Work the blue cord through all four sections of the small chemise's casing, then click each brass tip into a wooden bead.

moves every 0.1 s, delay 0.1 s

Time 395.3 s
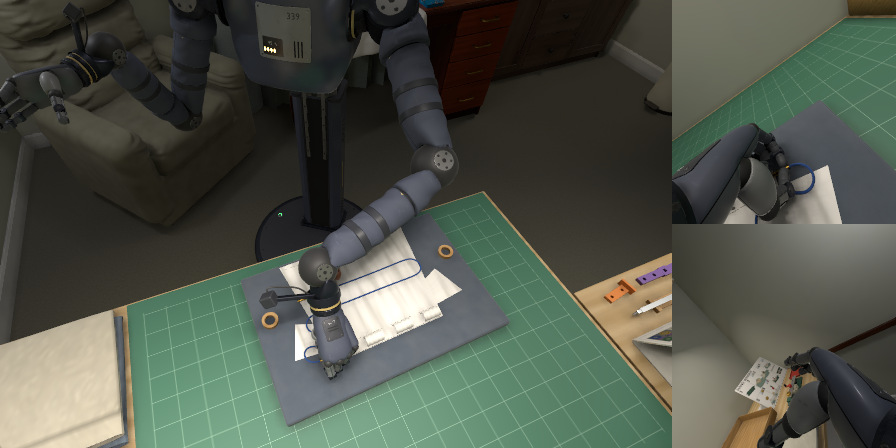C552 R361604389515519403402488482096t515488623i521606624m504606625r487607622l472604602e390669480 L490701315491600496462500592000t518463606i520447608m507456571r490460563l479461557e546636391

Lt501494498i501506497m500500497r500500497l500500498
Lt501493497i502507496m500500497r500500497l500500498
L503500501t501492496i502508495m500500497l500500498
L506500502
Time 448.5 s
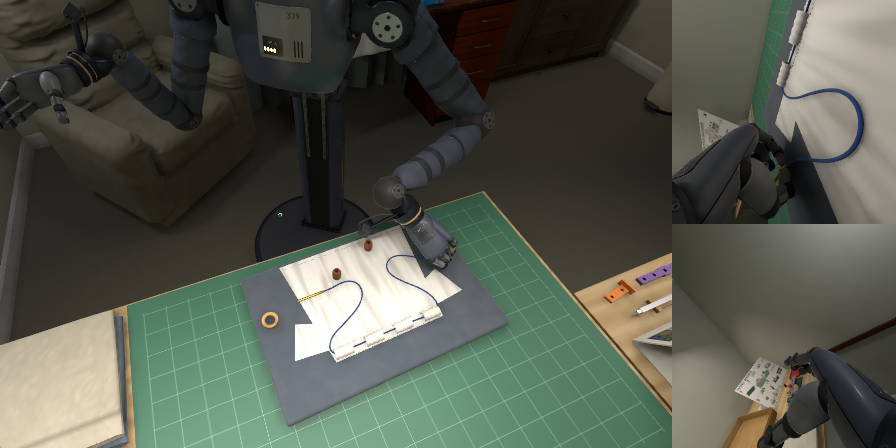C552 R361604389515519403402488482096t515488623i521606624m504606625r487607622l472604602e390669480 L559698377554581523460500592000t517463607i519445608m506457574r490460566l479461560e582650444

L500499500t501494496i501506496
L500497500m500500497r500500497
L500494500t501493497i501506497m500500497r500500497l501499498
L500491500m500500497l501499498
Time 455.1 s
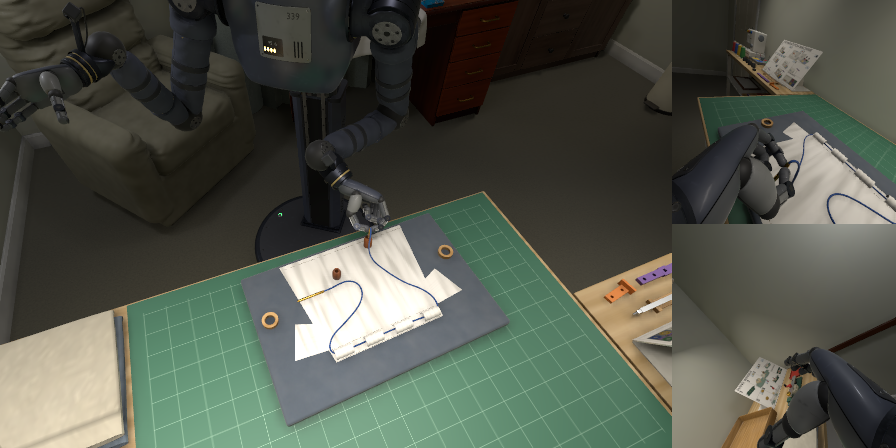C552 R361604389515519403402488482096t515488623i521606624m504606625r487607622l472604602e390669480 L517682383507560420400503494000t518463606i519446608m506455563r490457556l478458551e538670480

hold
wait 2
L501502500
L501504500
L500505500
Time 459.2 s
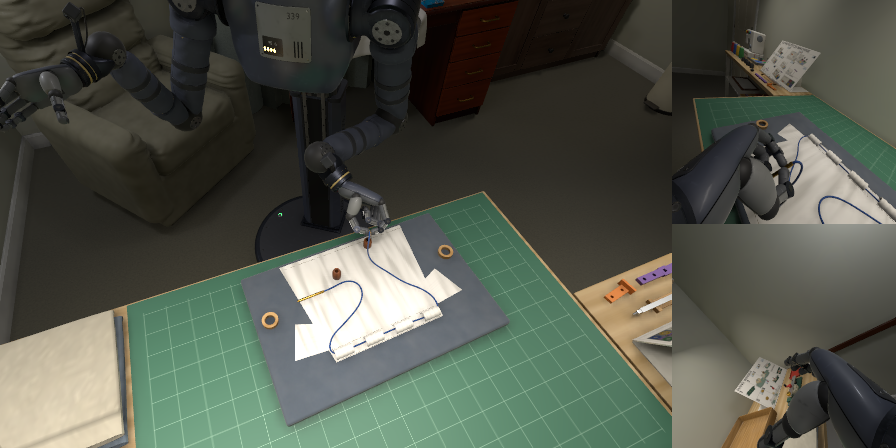C552 R361604389515519403402488482096t515488623i521606624m504606625r487607622l472604602e390669480 L516680379507560420400503494000t517462606i519447608m506455562r490457556l478458551e536671476

L501500500
L507501500503502498500
L514503499506505495500
L518504499508508493500
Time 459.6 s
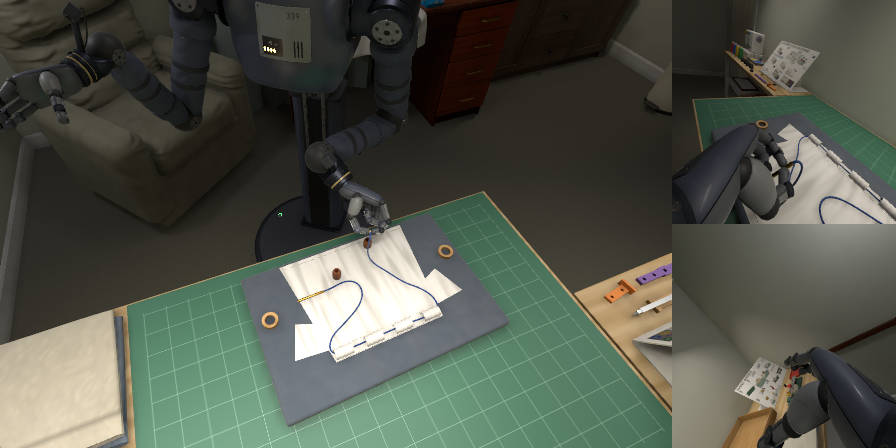C552 R361605389515519403402488482096t515488623i521606624m504606625r487607622l472604602e390669480 L517681379507561421400505495000t517462606i519447608m506455562r490457556l478458551e537671477

L520504499510509492500
L519504499511510491500t501496499e528494497
L517503499511511491500
L516504499512510491500
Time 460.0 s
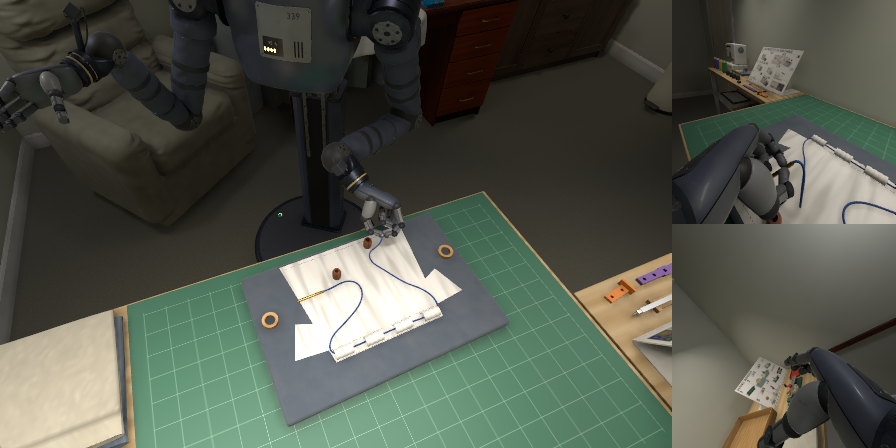C552 R361604389515519403402488482096t515488623i521606624m504606625r487607622l472604602e390669480 L525683379505571430402516510000t517462606i519447608m506455562r490457556l478458551e548669476

L516503499512510490500
L516503499511510490500
L515503499511510491500
L514503499511510491500
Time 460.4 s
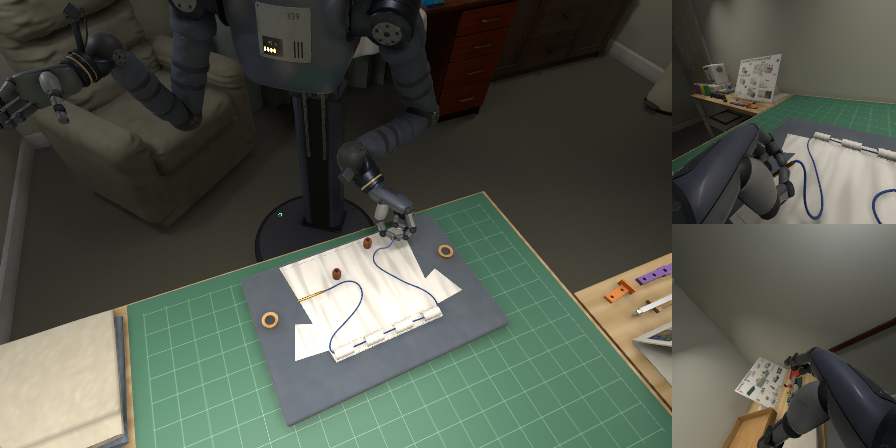C552 R361604389515519403402488482096t515488623i521606624m504606625r487607622l472604602e390669480 L533685379506581442408527529000t518462606i519447608m506455562r490457556l478458551e559666474

L514503499511510491500e525489491
L514504499512510491500
L515504499512511490500
L515504499511511490500
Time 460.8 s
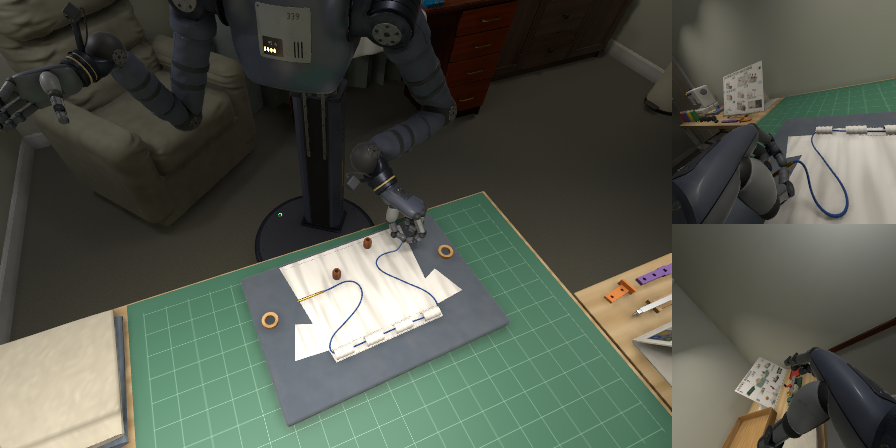C552 R361604389515519403402488482096t515488623i521606624m504606625r487607622l472604602e390669480 L539687379510589456419533548000t518462606i519447608m506455562r490457556l478458551e569661471

L515503499511510491500
L515504499512510491500
L516504498512510491500
L518505498511510491500
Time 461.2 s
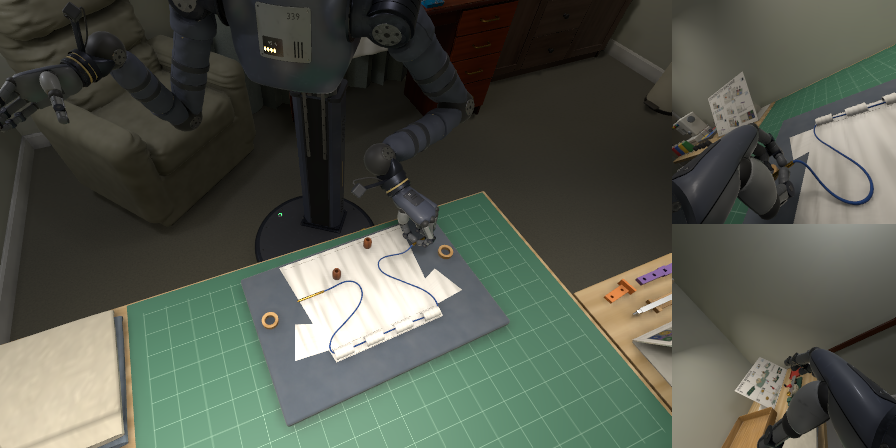C552 R361604389515519403402488482096t515488623i521606624m504606625r487607622l472604602e390669480 L546689379518594469433534566000t518462606i519447608m506455562r490457556l478458551e578655467

L518506499510510491500e522480490
L517507499509509492500
L516508499507506494500
L516511499504503497500
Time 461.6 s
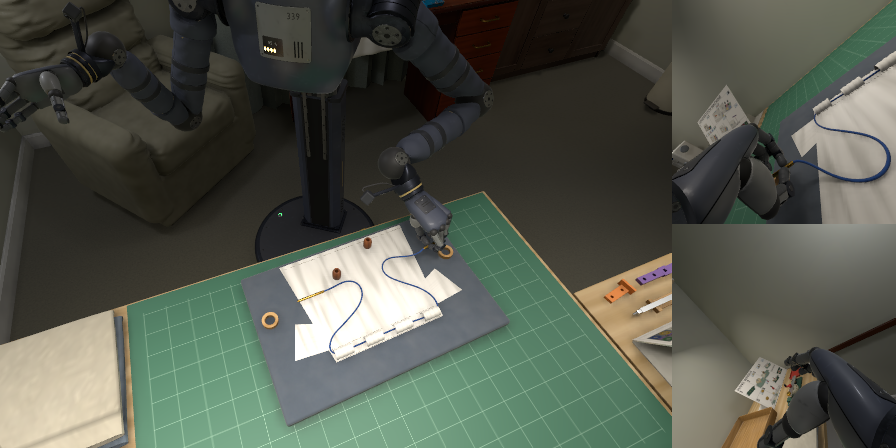C552 R361604389515519403402488482096t515488623i521606624m504606625r487607622l472604602e390669480 L554692378527594481448531580000t518462606i519447608m506455562r490457556l478458551e587647463

L515514500
L511512500
L507509500500500500500
L503505499
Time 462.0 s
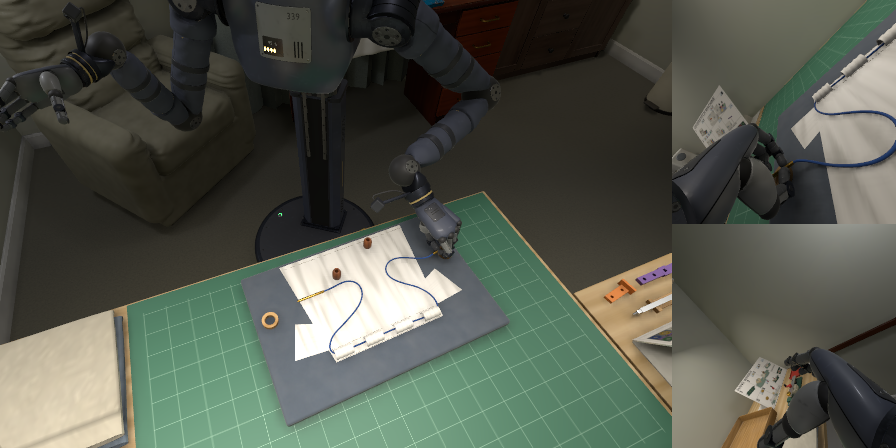C552 R361604389515519403402488482096t515488623i521606624m504606625r487607622l472604602e390669480 L560697378529594484451529582000t518462606i519447608m506455562r490457556l478458551e590644464

hold
Li502506495
Lt501495499i502507495
Lt501496499i501506496
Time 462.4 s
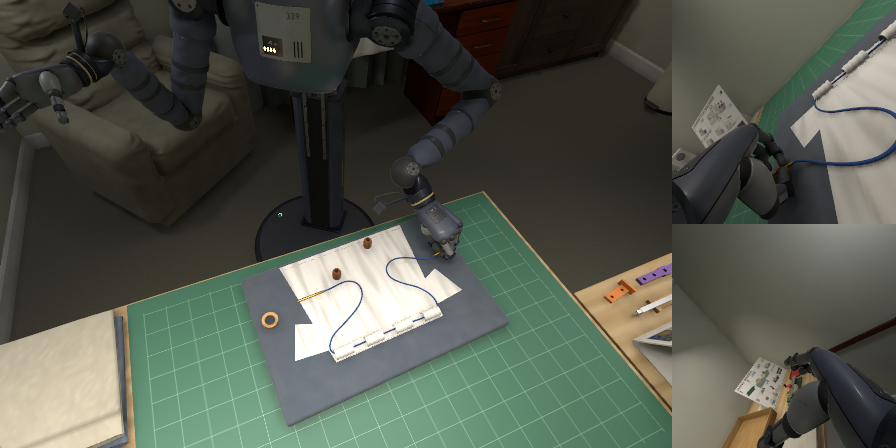C552 R361604389515519403402488483096t515488623i521606624m504606625r487607622l472604602e390669480 L561698378529594483451529582000t518462606i519447608m506455562r490457556l478458551e590644464

L500500500t500499500i499502499
L500499500501500499500t500501500i498499500
L499499499507501496500t500503500i499498500
L497499499512502493500t500504501i499497500
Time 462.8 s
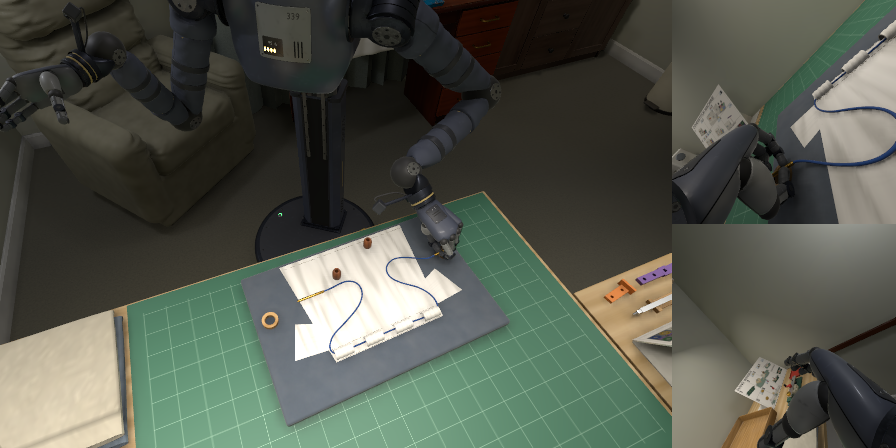C552 R361604389515519403402488482096t515488623i521606624m504606625r487607622l472604602e390669480 L561698378529594484452529583000t518462606i519446608m506455562r490457556l478458551e590644464

L497499498515502492500t500505500i499495500m500500501e496506476
L497500497516501491500t500502500i499494500m500501505r500500503l500501501
L497501497516501491500t500501500m500501506r500502506l500501504
L497502498515501491500m500500506r500502504l500502504
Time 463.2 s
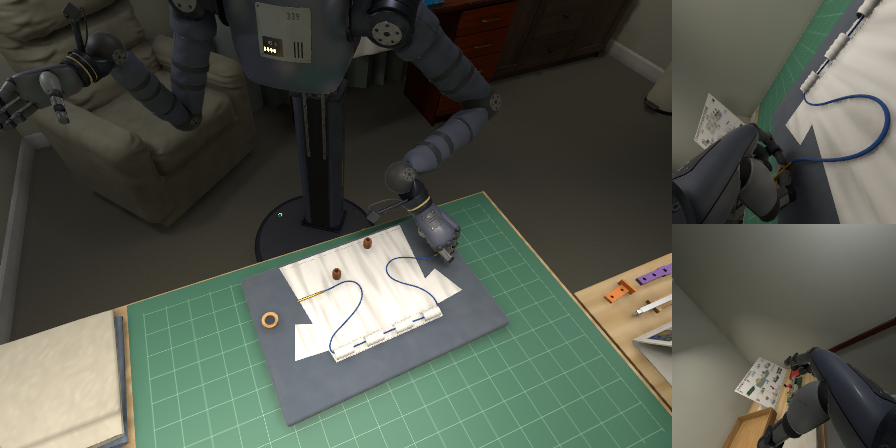C552 R361604389515519403402488483096t515488623i521606624m504606625r487607622l472604602e390669480 L560697378541591503456517588004t518467606i518441608m506455564r490457556l478458551e588647455

L497502498515501491500m500500506r500502506l501502506
L497502499515501492500m500500502r500501505
L498501499509501496500m500500502l501500503
L499500500503501499500m500500502l500500502
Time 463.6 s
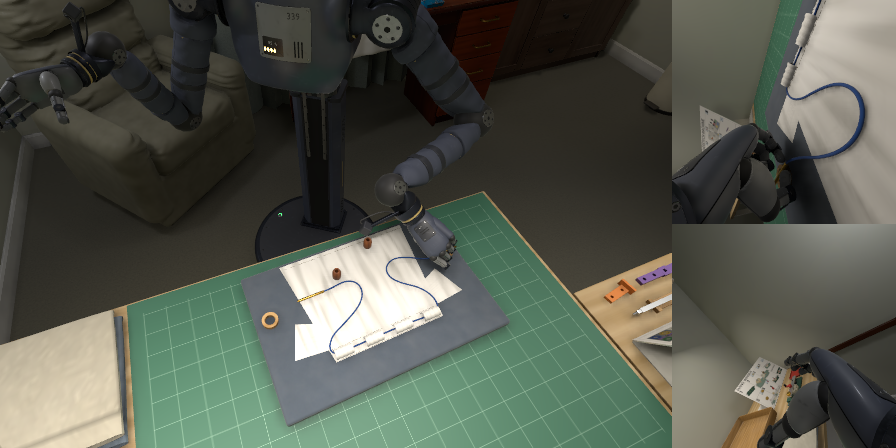C552 R361604389515519403402488483096t515488623i521606624m504606625r487607622l472604602e390669480 L559698378552583520459504591004t518467606i518439608m506456571r490459563l478460556e582651446

Lm500501503
Lm500500502
Lt500496500i501505500m500500502l501501501
L501500499
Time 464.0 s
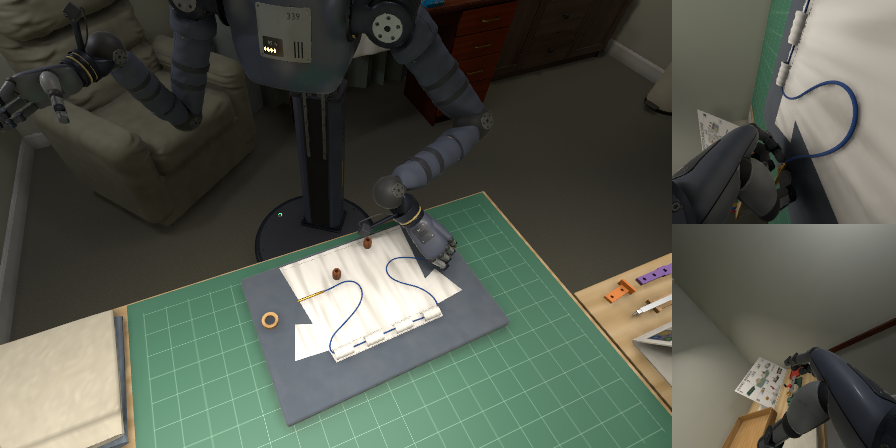C552 R361604389515519403402488482096t515488623i521606624m504606625r487607622l472604602e390669480 L559698378554581524460500592004t518467606i518439608m506457573r490460566l478460559e582652445

Lt500496500i501505500
L501497500i500505500
L500494500i500505500
L500491500t500503499i500501499
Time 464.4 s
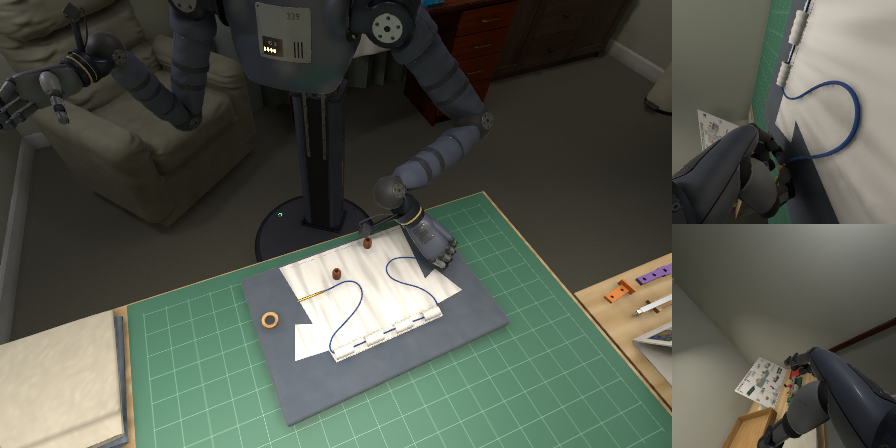C552 R361604389515519403402488482096t515488623i521606624m504606625r487607622l472604602e390669480 L560698377554581524460500592000t518463607i519444608m506456574r490460566l479461559e582651445

L500489500t500500498i500502497m500500499r500500499l500499499
L500488500t501496497i501504497m500500497r500500497l500500498e503496495
L500489500t501493497i501507497l501500497e503496495
L500494500m500500497r500500497l501500497e501498497
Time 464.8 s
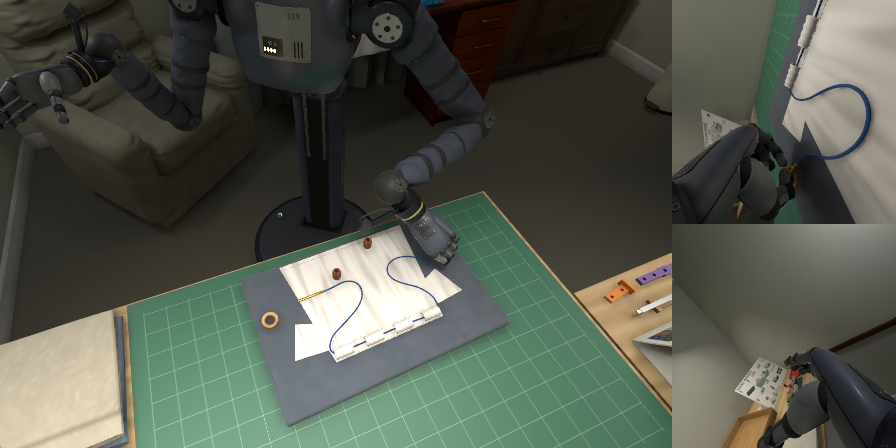C552 R361605389515519403402488482096t515488623i521606624m504606625r487607622l472604602e390669479 L560693377554581523460500592000t518463605i519447606m507456573r490460565l479461559e583650444

Lt500498502i500500502m500500502r500500503l500500502
L500500500r500500503
Lt500497502i500500501
Lt500503500i499494500
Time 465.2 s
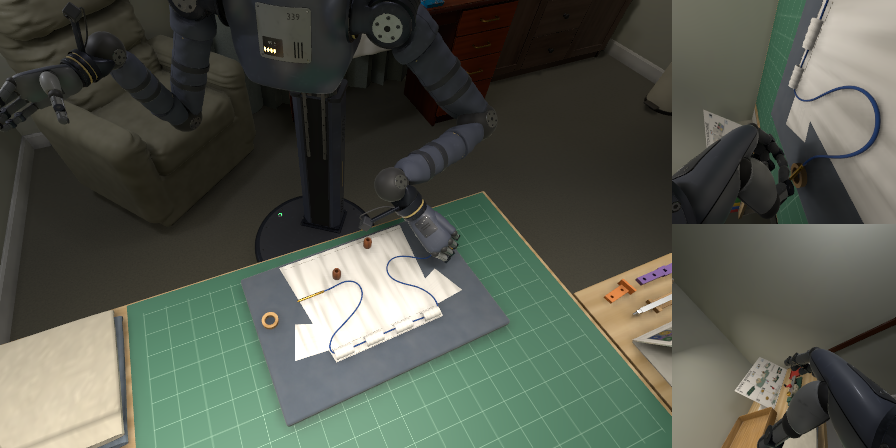C552 R361604389515519403402488482096t515488623i521606624m504606625r487607622l472604602e390669479 L560692377554581523460500592000t518461606i519448608m507457573r490460565l479461559e583650443

L500501501t500507500i499491500
L501502501
L501505501
L500507500
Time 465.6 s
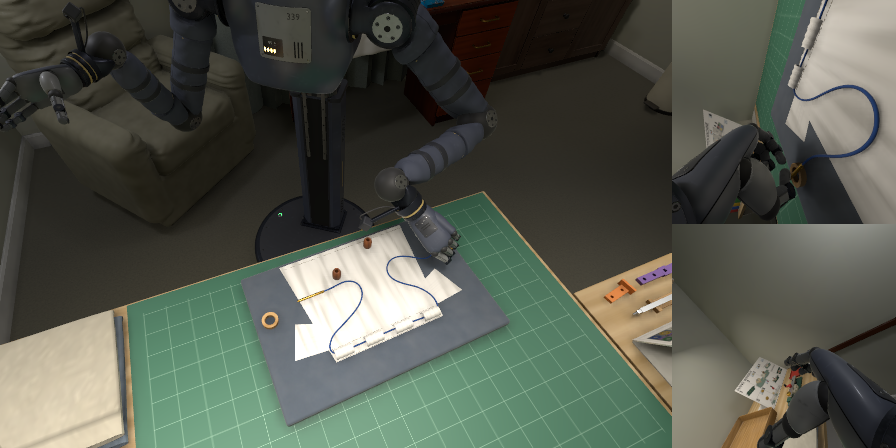C552 R361604389515519403402488482096t515488623i521606624m504606625r487607622l472604602e390669479 L560692378554581523460500592002t518466606i518441608m507457574r490460566l479461560e584650443

L500509500
L500509500
L500509500
L500507500
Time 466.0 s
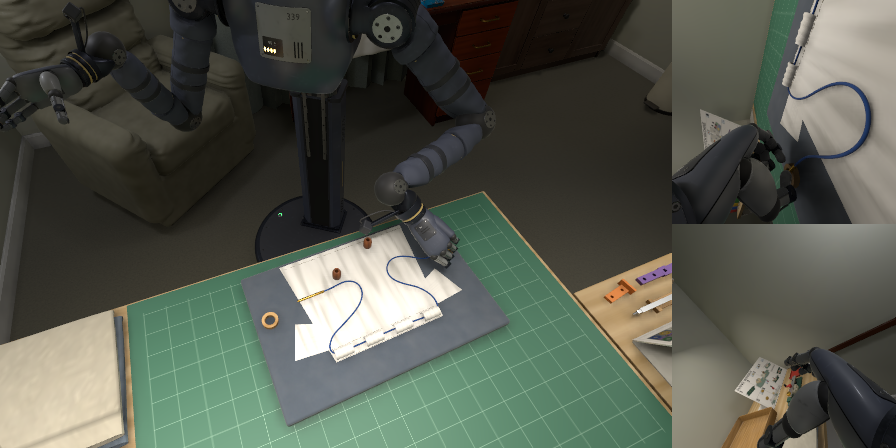C552 R361604389515519403402488482096t515488623i521606624m504606625r487607622l472604602e390669479 L560696378554581524460500592004t518467607i518439608m507457574r490460566l479461560e583650444

L500504500
L500502500
L500501500
hold
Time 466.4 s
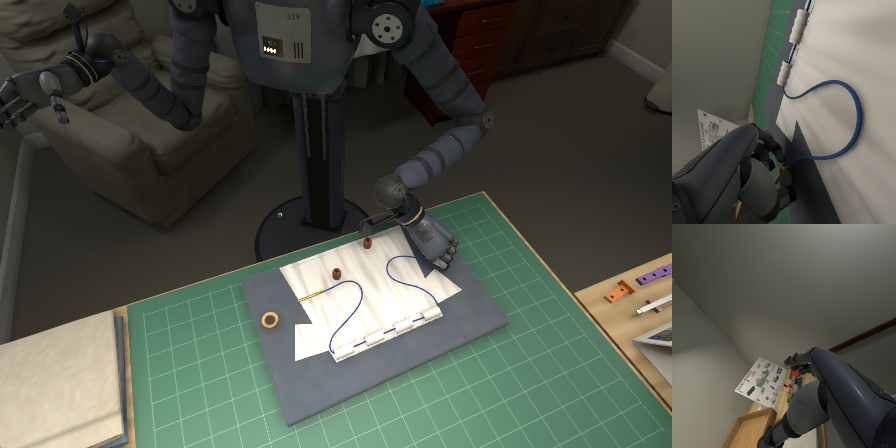C552 R361604389515519403402488482096t515488623i521606624m504606625r487607622l472604602e390669479 L560698378554581524460500592004t518467607i518439608m507457574r490460566l479461560e582651444

Lt499496500i500505500
Lt500495500
Li501506500
Li501506499
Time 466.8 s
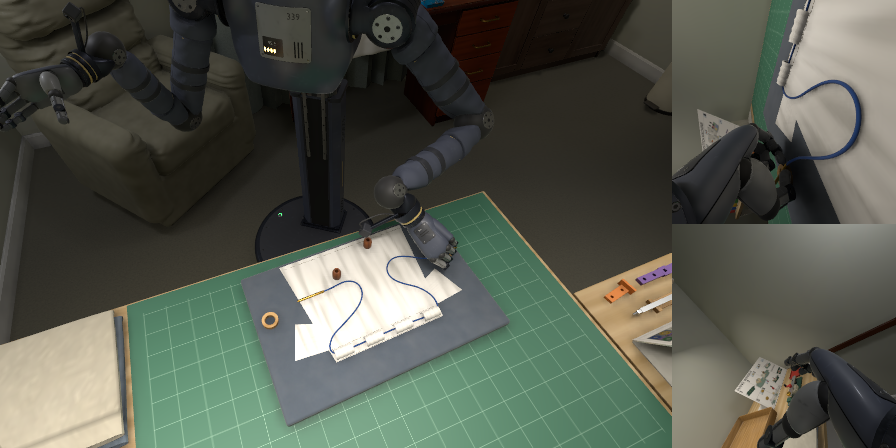C552 R361604389515519403402488482096t515488623i521606624m504606625r487607622l472604602e390669479 L560698378554581523460500592000t517465607i518442609m507457574r490460566l479461560e582651445

Li501505499
Lt500501498i500502498
Lt500498497i500504497m500500498r500500498l500499498
Lt501494495i501506495m500500497r500500497l501500497
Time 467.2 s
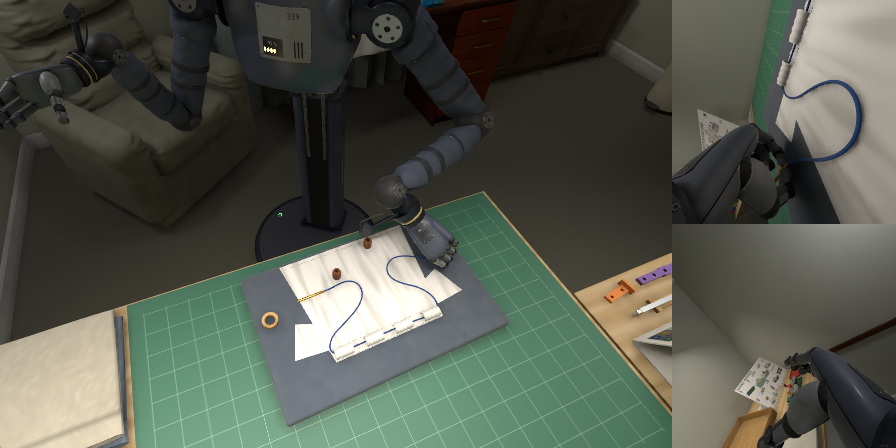C552 R361604389515519403402488482096t515488623i521606624m504606625r487607622l472604602e390669479 L560698378554581523460500592000t518464607i519446609m507457574r490460566l479461560e582651445

Li501505497m500500497
L500497500t501493497i501507497m500500497r500500497l501499497
L500494500t500494498i501506498m500500497r500500497l501500498
L500491500t500497499i500504499m500500497l500500498
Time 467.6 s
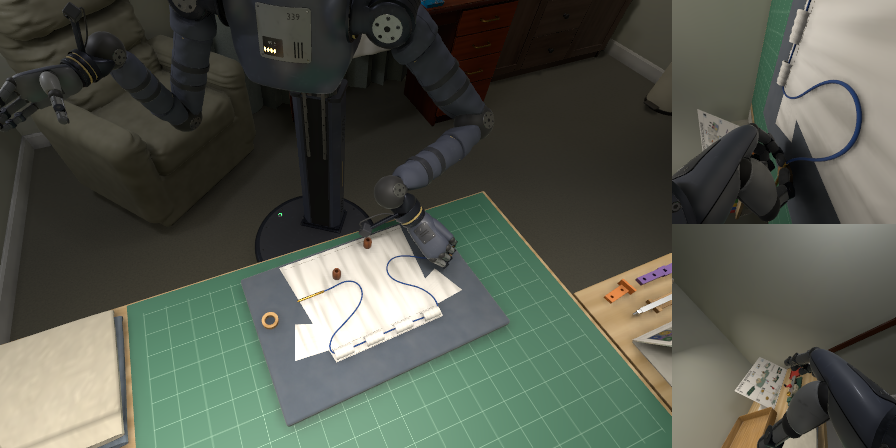C552 R361604389515519403402488482096t515488623i521606624m504606625r487607622l472604602e390669479 L560697378554581523460500592000t518464605i519447607m507456571r490460563l479461556e582651445

L500489500i500502499m500500497r500500497l500500498
L500489500m500500497
L500490500r500499498
L500493500t501496499i501504498m500499498l500499499
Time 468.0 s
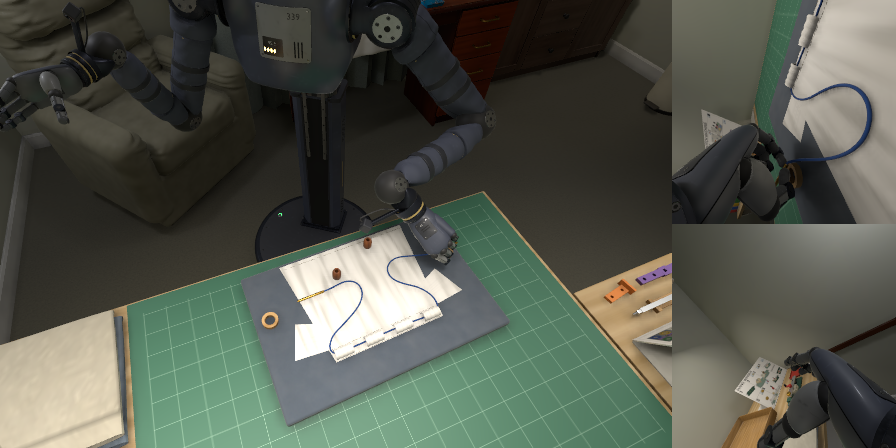C552 R361604389515519403402488482096t515488623i521606624m504606625r487607622l472604602e390669479 L560693378554581523460500592000t517464606i519447608m507456567r491460559l479460554e583650444

hold
Lr499499499l500499499
hold
L500501501t500495497m500500499r499499499
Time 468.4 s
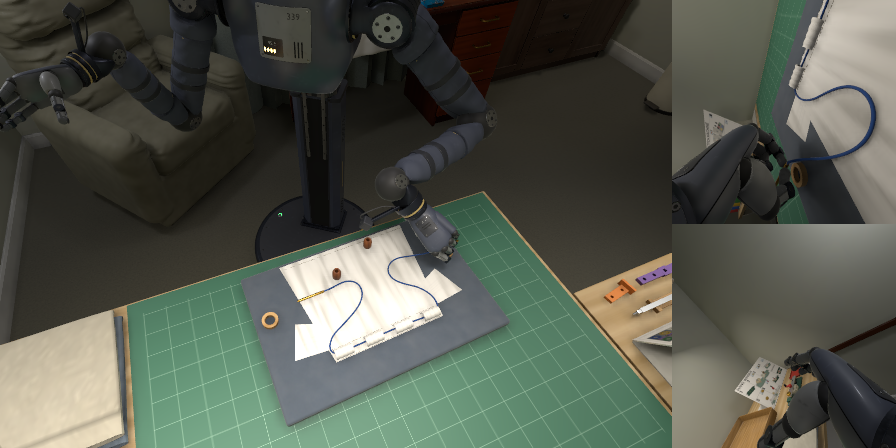C552 R361604389515519403402488482096t515488623i521606624m504606625r487607622l472604602e390669479 L560691378554581523460500592000t518463606i519447608m507455565r490459558l479459553e584650443

L500505501i501505497r500499499l500499499
L500510500m500500498r500499498
L500513500t501495498
L500512500r500499499l500500499
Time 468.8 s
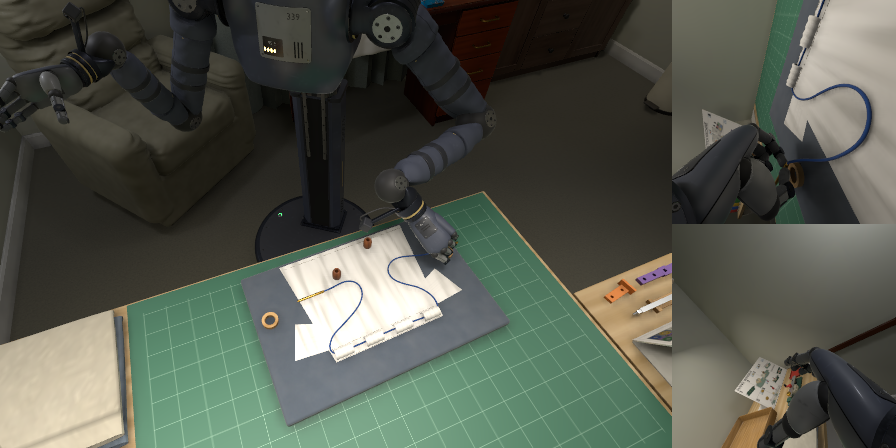C552 R361604389515519403402488482096t515488623i521606624m504606625r487607622l472604602e390669479 L560694378554581523460500592000t518463606i519447608m507455564r490458557l478458552e583650444

L500509500
L500506500t500496499i500504498
Lt500499499i500501499
Lt500501500i500499500r500501500l500500501
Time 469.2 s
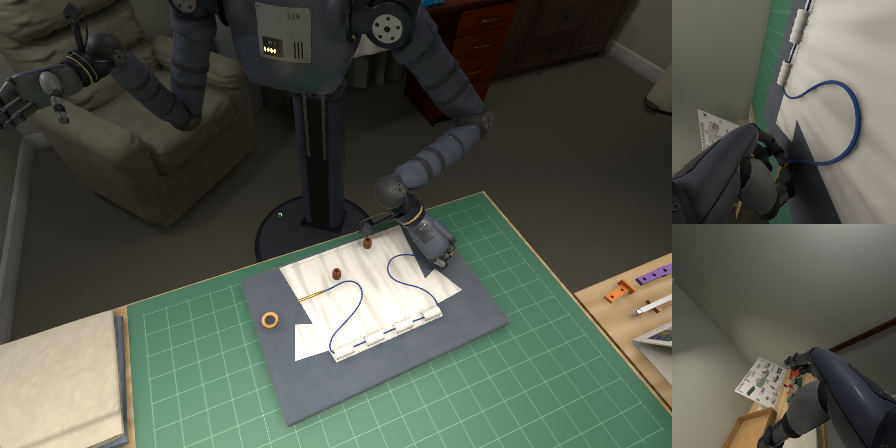C552 R361604389515519403402488482096t515488623i521606624m504606625r487607622l472604602e390669479 L560698378554581524460500592000t518463606i519447609m507455563r490457556l478458551e582651445

Lt500502500i500498500
Lt500504501i500496500
Lt500505500i500496500
Li499494499m500501505r500501504l501502502
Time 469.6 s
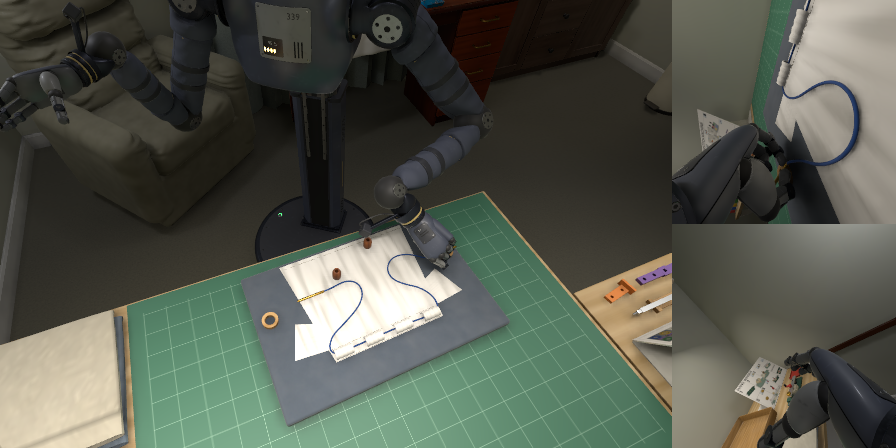C552 R361604389515519403402488482096t515488623i521606624m504606625r487607622l472604602e390669479 L560698378554581523460500592000t517465606i519445609m507455563r490458556l478458552e582651445

Lt500500499m500502507l500501502
Lt500499500m499501509r500501507l501502505
L499501500r500501505l500500504
L498501499m500499504r500501505
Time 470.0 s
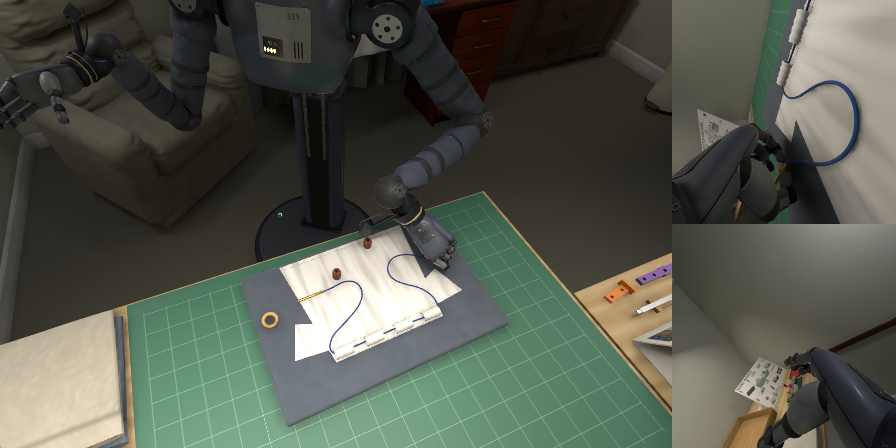C552 R361604389515519403402488482096t515488623i521606624m504606625r487607622l472604602e390669479 L560698378554581523460500592004t517467606i518439608m507457570r490459561l478460554e582651445

L498501499r500500502l500500502
Lm500500502r500500502
hold
Ll501500501
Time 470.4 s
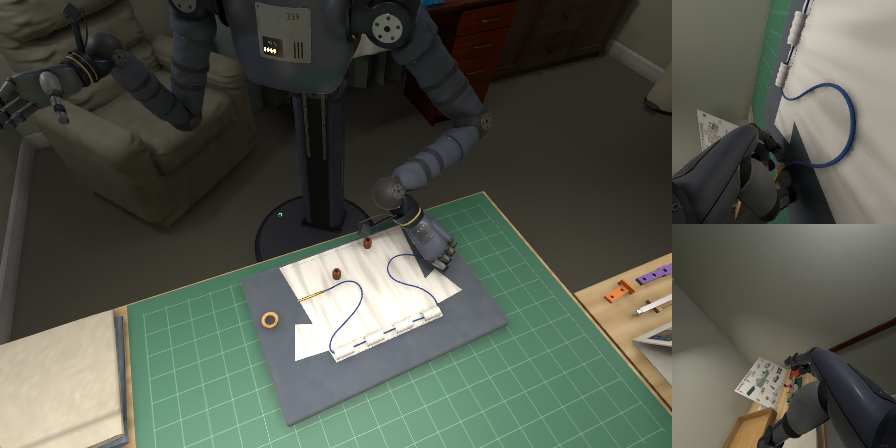C552 R361604389515519403402488482096t515488623i521606624m504606625r487607622l472604602e390669479 L559698377554581523460500592005t517467606i518438608m506457574r490460566l478460558e581652445

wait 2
Lt500496500i500504500l500501501
Lt500495500i500505500
hold
Li501505500
Li501505500
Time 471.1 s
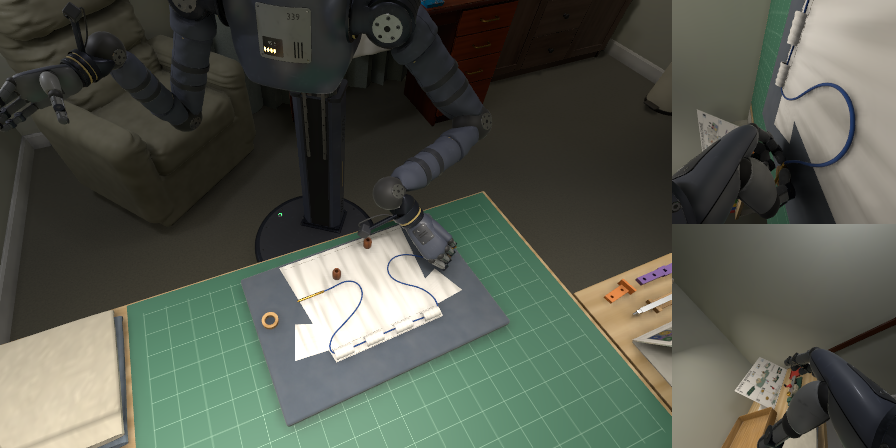C552 R361604389515519403402488482096t515488623i521606624m504606625r487607622l472604602e390669479 L559698377554581523460500592000t517463606i518442608m506457574r490460566l479461560e581652445

Lt500499500i501505500
Lt500501499i500501499
Lt501497497i500503497m500500498r500500498l500499498
Lt501494495i501505495m500500497r500500497l501500497
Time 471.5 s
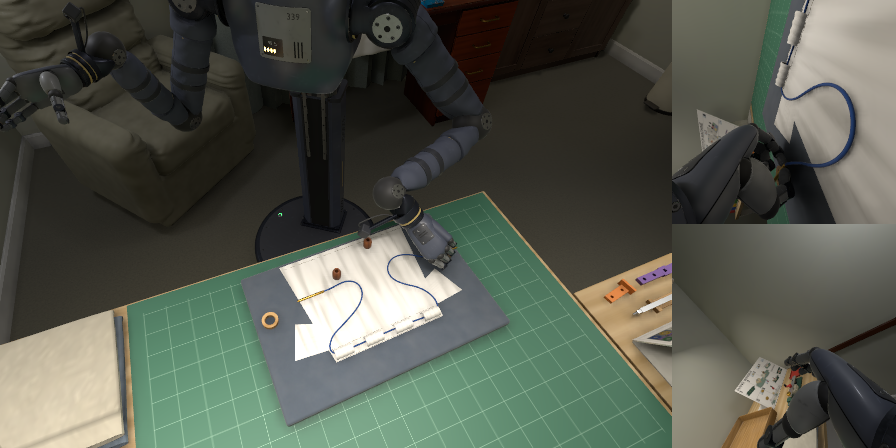C552 R361604389515519403402488482096t515488623i521606624m504606625r487607622l472604602e390669479 L559698377554581523460500592000t517464607i519446609m506457574r490460566l479461560e581652445

Lm500500497l501499497
L500499500t501493497i501506497m500500497r500500497l501499497
L500496500i501506498m500500497r500500497
L500494500t501494498m500500497l500500498
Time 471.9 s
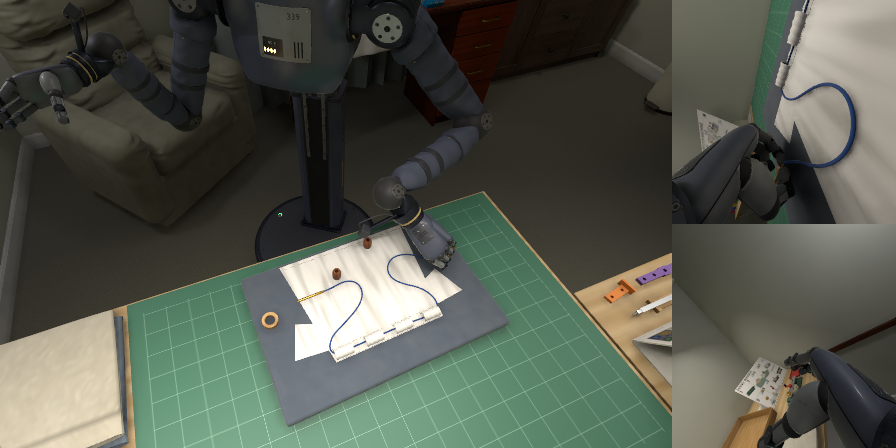C552 R361604389515519403402488482096t515488623i521606624m504606625r487607622l472604602e390669479 L559698377554581523460500592000t518462604i519446606m506457571r490460563l479460556e581652445

L500491500m500500497r500500497l500500498
L500489500e504495497
L500488500m500500497r500499497l500499498e505494496
L500490501
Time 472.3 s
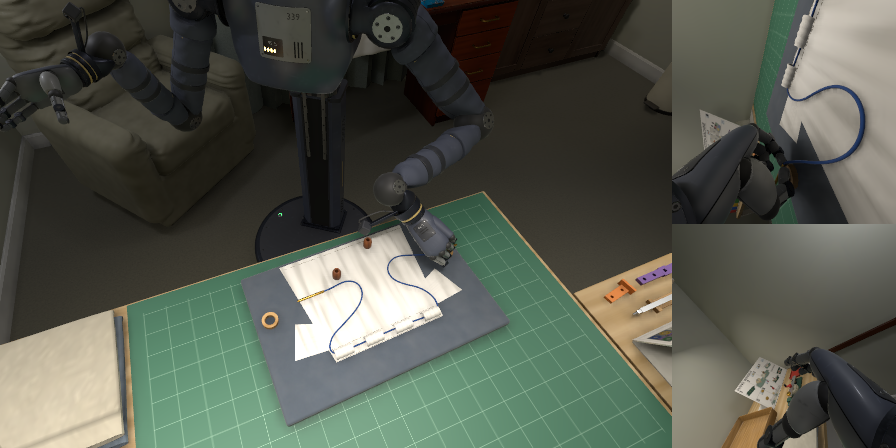C552 R361604389515519403402488482096t515488623i521606624m504606625r487607622l472604602e390669479 L559695377554581523460500592000t518462605i519446607m506457567r490460560l479460554e582651444

L500493501m500500497r500499498l500499498
hold
hold
Li501506496m500499499r499499499
